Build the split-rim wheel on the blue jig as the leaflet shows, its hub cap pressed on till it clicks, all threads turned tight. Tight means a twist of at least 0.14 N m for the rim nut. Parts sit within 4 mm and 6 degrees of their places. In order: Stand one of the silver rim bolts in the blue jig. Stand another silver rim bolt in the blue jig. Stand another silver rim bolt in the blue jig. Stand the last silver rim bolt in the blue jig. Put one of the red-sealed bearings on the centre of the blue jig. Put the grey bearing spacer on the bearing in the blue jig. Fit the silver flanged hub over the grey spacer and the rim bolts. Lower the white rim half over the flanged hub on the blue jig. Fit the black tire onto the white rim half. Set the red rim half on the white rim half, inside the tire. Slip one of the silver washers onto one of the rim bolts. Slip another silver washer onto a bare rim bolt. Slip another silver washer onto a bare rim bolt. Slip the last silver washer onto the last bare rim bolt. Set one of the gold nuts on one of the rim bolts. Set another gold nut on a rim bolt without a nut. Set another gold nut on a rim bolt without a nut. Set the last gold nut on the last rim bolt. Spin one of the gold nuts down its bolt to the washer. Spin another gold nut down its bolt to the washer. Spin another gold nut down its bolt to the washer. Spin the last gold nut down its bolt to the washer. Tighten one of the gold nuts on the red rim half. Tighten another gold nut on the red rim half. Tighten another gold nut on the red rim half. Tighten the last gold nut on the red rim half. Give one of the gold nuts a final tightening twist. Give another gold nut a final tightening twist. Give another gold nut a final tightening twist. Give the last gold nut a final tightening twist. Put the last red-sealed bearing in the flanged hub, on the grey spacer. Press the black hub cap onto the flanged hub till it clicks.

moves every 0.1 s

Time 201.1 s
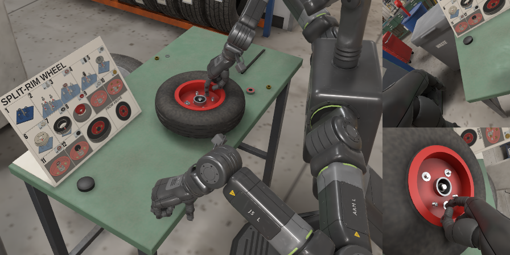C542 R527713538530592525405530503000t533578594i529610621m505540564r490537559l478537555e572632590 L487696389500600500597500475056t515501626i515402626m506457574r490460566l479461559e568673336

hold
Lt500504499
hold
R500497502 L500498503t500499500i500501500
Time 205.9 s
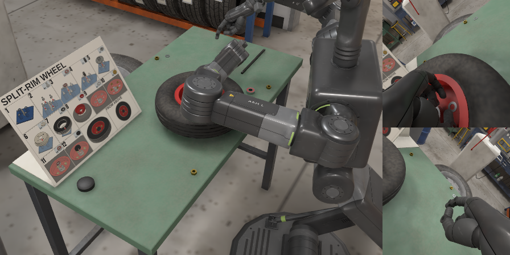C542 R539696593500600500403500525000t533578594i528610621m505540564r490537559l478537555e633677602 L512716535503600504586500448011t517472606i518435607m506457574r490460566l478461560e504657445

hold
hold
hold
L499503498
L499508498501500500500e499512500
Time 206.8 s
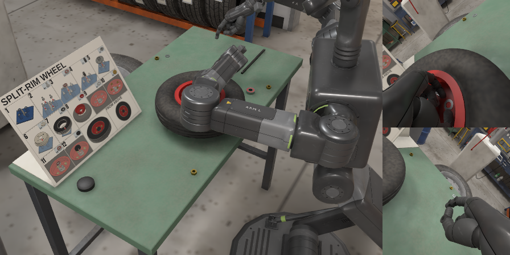C542 R539696593500600500403500525000t533578594i528610621m505540564r490537559l478537555e633677602 L512721535503600505586500448011t517472606i518435607m506457574r490460566l478461560e504664445

hold
hold
L500502499e501506503
L500504499t500497500i500502500e501510503
L500503499t500498499e501508503
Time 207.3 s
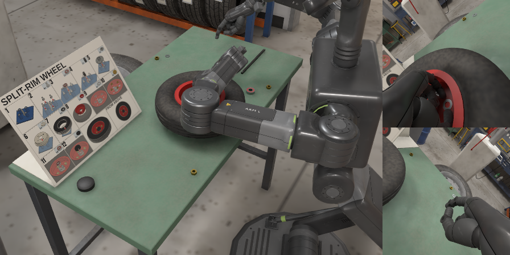C542 R539696593500600500403500525000t533578594i528610621m505540564r490537559l478537555e633677602 L512722535503600505586500449009t518471606i518436607m506457574r490460566l478461560e504665445

L500502499t501491497i501508497m500500498r500500498l501500498
Lt502484492i503515492m500500497r500500497l501500497
L500500498t502480491i503518490m500500497r500500497
Lt501484492i502515492m500500497r500500497l501500497
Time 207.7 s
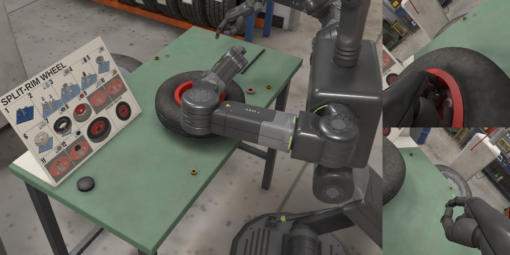C542 R539696593500600500403500525000t533578594i528610621m505540564r490537559l478537555e633677602 L512722535503600505586500449006t519468606i520437608m506457571r490460563l479461557e504666445

Lt500485492m500500497r500500497
Lt500487492i502514492m500500497r500500497l501499498
Lt500488493i503512493m500500497r500500497l500500498
Lt499489494i502511494m500500497l500500498
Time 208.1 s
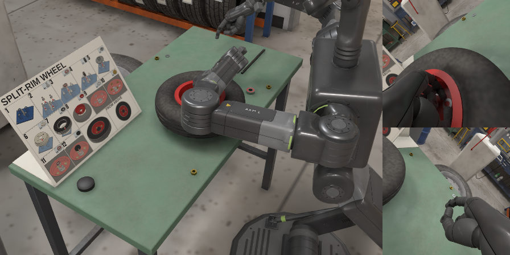C542 R539696593500600500403500525000t533578594i528610621m505540564r490537559l478537555e633677602 L512722535503600505586500448005t519468606i518437607m506456567r490460560l479460554e504666445

Lt499490495i502510495m500500497r500499497l500500498
Lt499491496m500500497l500499498
L500492498t500492496i502509496m500499498e500503500
L501477496m500499498r500499499l500499499e500503499
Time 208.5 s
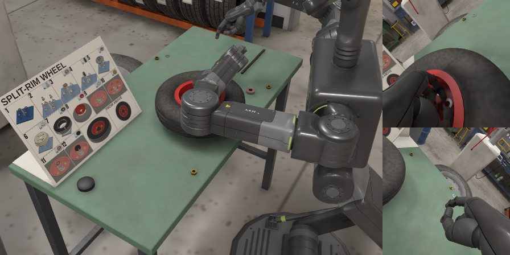C542 R539696593500600500403500525000t533578594i528610621m505540564r490537559l478537555e633677602 L512720534503600505586500448006t518468606i518438608m506456564r490459557l479460552e504667444

L503472495500504501500t500494497i501507497m500499499l500499499e499498497
L504482495499511501500t499497498i500504498m500499499r499499499e497495492
L503493496499516501500t499499499i500502499r499499499l500499499
L502496495500518501500m500500501l500499500
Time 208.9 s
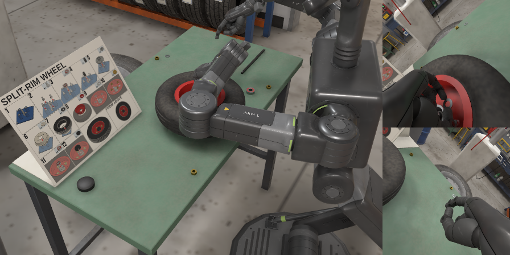C542 R539696593500600500403500525000t533578594i528610621m505540564r490537559l478537555e633677602 L513714533502600503576501435006t518468606i518438608m506455563r490458556l478458551e502666441

L504498494500518501500r500499501l500500501
L504500494499518501500t500497499i501504499m500501502r500500501
L505500494499518500500i500504499r500500501l501501501
L505501494499517500500l501501501
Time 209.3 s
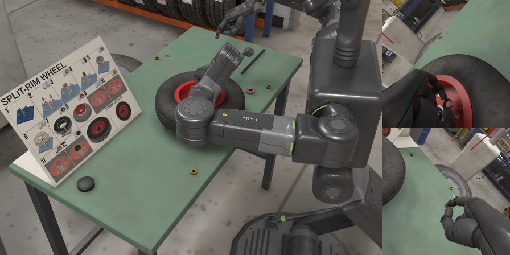C542 R539696593500600500403500525000t533578594i528610621m505540564r490537559l478537555e633677602 L515714531501600502557500418006t518468606i518438608m506456565r490458557l478459552e501666435

L504501493500517501500m500500501r500500501
L504502493500518501500t500497499i501503498l500500501e498499489
L503504494499516501500m500500502r500500501l500500501
L503509495499512500500t500498499r500501501l500500501
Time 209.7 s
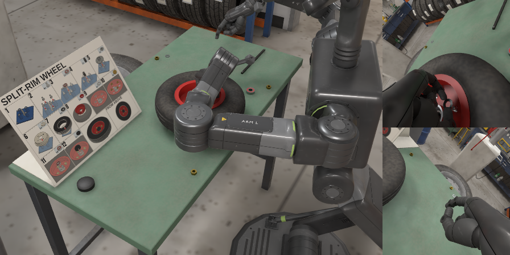C542 R539696593500600500403500525000t533578594i528610621m505540564r490537559l478537555e633678602 L516716529500600500536500407006t518468606i518438608m506456566r490458559l478459553e500667430

L502510496500508500500i500502499m500500502r500501501l501500501
Lr500500501
hold
hold
hold
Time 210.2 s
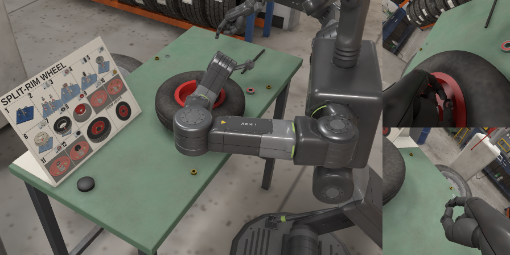C542 R539696593500600500403500525000t533578594i528610621m505540564r490537559l478537555e633678602 L516718528500600500531500405006t518468606i518438608m506456568r490458560l479459554e500669428

L500501499
L499502499
L499503499
L500503499
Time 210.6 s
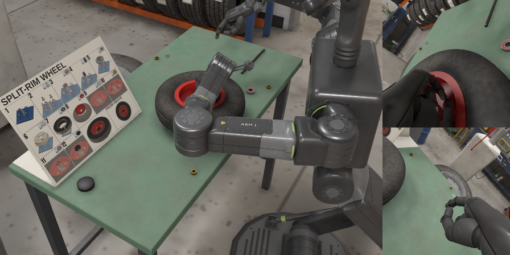C542 R539696593500600500403500525000t533578594i528610621m505540564r490537559l478537555e633678602 L516719528500600500531500405006t518468606i518438608m506456568r490458560l479459554e500669428

L501503499
L501503499
hold
hold
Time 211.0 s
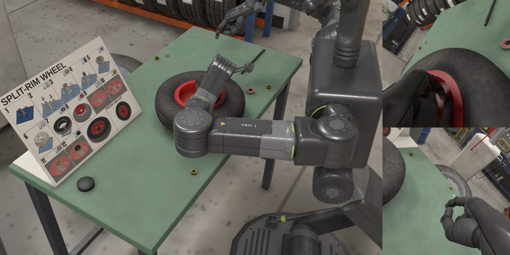C542 R539696593500600500403500525000t533578594i528610621m505540564r490537559l478537555e633678602 L516720528500600500531500405006t518468606i518438608m506456568r490458560l479459554e500670428

hold
L500499499
Lt500499500i500501500
Lt500501500i500499500
Lt500502500i500498500
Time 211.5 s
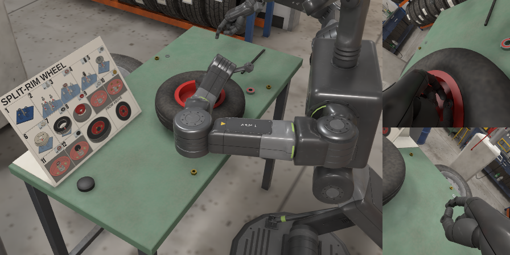C542 R539696593500600500403500525000t533578594i528610621m505540564r490537559l478537555e633678602 L516720528500600500531500405006t518468606i518438608m506456568r490458560l479459554e500670428

hold
Lt500502500i500498500m500501503r500500502l500501502
Lt500501500m500501505r500500503l500502503
Lm500500505
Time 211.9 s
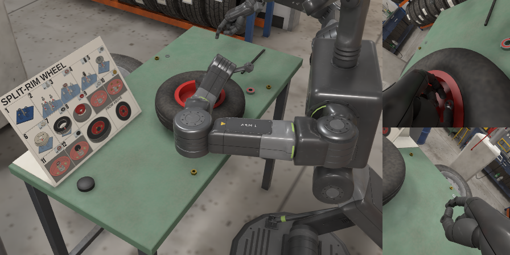C542 R539696593500600500403500525000t533578594i528610621m505540564r490537559l478537555e633678602 L516720528500600500531500405009t518470606i518436608m506457571r490458562l479461556e500670428

Lr500500502l501501503
Lm500500502r500500502l500500502
Ll500500502
Lr500501501
Lr500501501
Lr500501501
Rt499498503i499500500
Rt499483517i496499501m500500502r500500501 Lr500500501
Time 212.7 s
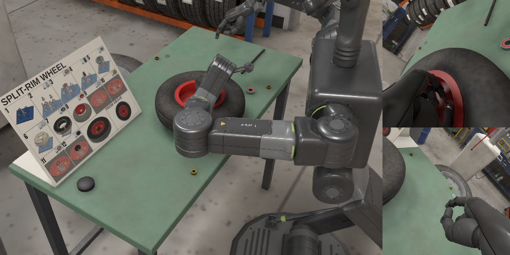C542 R539696593500600500403500525000t533576597i528610621m505540564r490537559l478537555e633678602 L516720528500600500531500405009t518470606i518435608m506457574r490460565l478461559e500670428

Rt492450531i491498502m501501505r500501503l500501501
Rt488424525i489496502m501502507l501501501
Rt486434511m501501506r500502505l501501504
Rt489456498i496498501m500502505l501500503
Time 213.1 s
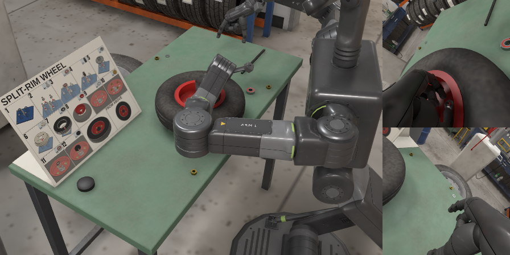C542 R539696593500600500403500525059t520500626i516606623m507542572r490539563l479538557e633678602 L516720528500600500531500405009t518470606i518435608m506457574r490460566l478461559e500670428

Rr500501503
Rl500501501
Rr500501501
Rt499501501i499498501l500501501
R497497500r500500501 L500489498
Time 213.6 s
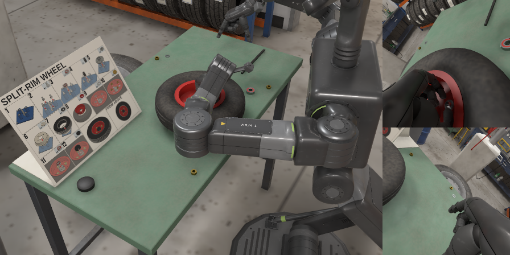C542 R539696593500600500403500525072t515488623i515606624m506543574r490540565l479539559e633678602 L516720528500600500531500405009t518470606i518435608m506457574r490460566l478461559e500670428

R492495503501501500500t500501500i500499500 L499474495
R486498506501502500500t500503501i500499500 L495469483500497500500
R482504508501502500500i500499500 L489476467499492500500
R479510509501502500500t500503501i500499500 L485485457500490500500e499488462
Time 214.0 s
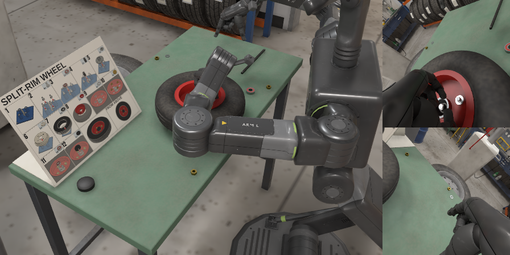C542 R534696596500600500404500526065t515491624i515599626m506543574r490540566l478539560e630673604 L514710521500600500536500407009t518470606i518435608m506457574r490460566l478461559e499665422

R478511510501503500500t500509502i500494501m500500499r500500499l500500499 L484490452500489500500
R479511510501503500500t500503500i500502499m500500501r500501500l501500500 L484493452500489500500
R479512511501503500500t500503499i500503498m500500501 L483494452500489500500
R479512511501502500500t500501499r500500501 L482493452499489500500
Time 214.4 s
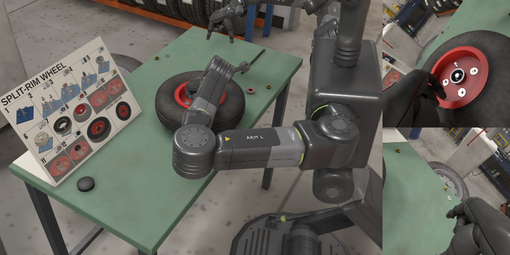C542 R524701601501600501405500530056t515497625i515593627m506543574r490541566l479539559e624666606 L507707502500600501550501414009t518470606i518435608m506457574r490460566l478461559e500663402

R479511510501502500500t500503499i500504498 L481494453499489499500e511495456
R479510510501503501500t500505500i500498498 L480494454500490500500e514495457
R479511510502503500500t500510501i500498500m500500498r500500499l500500499 L478494454500491500500
R479512510502502500500t501522500i501485501m500500497r500500497l500500498 L477494454499491500500
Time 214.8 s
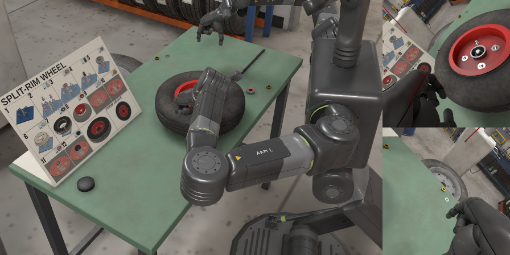C542 R515707605502600503406501534049t515503624i515591627m506543574r490540566l479539559e616660607 L498705482500600501563501422009t518470606i518435608m506457574r490460566l478461559e506662383

R479511510501502500500t500501499i500504499m500500501r499500500l499500500 L476494455499490500500
R479512511501503500500t500498493i500501497m500500502r500500501l500500501 L477494455500490500500
R479511511501503500500t499495494i499500492 L480494454500491500500
R479511510501502501500t500508499i500493501m500500498r500500499l501500499e478498499 L483495452500491500500e527499466
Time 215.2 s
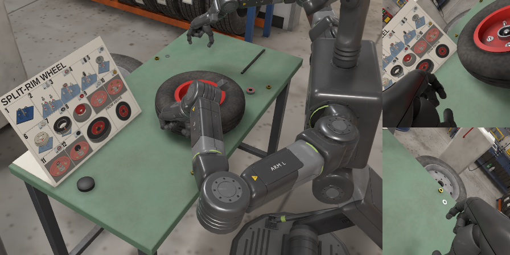C542 R506712610503600504407501537041t516509620i515587624m506543575r490540566l479539559e606656606 L489703463500600500573500432009t518470606i518435608m506457574r490460566l478461559e515663368

R479510510501502501500t500500497i500501498m500500499r499500500l501500500 L485495451500491500500e529499467
R479511510501503500500t500501491i500498492r500500501 L488494450500491500500e531500469
R479511510501503500500t499498493i500499491m500500501r500500501l500500501 L490494449499491500500e533501469
R479511510501502500500t500502492i500497491 L493494450500492500500
